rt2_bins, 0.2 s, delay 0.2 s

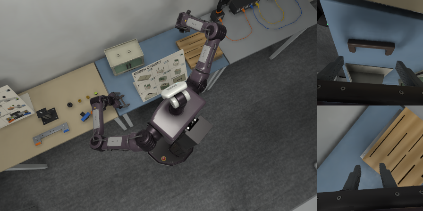R 449 -604 1037, 13 -31 -94, -92 -38 0, 38. L 467 86 857, -17 -58 -80, 96 -27 0, 110. Base. Camera -46 283 2406, 17 -22 -96, -75 -66 2

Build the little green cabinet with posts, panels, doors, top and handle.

0 128 128 128 128 128 128 166 128 128 117 128 128 128 0 128 128 128
